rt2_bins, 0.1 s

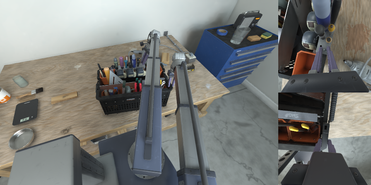R 415 588 239, 0 0 -100, 99 -17 0, 21. L 302 880 260, -41 -5 -91, -14 99 0, 15. Camera -15 75 934, 21 59 -78, 94 -33 0

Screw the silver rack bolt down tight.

0 128 128 128 128 128 128 198 128 128 128 128 128 157 207
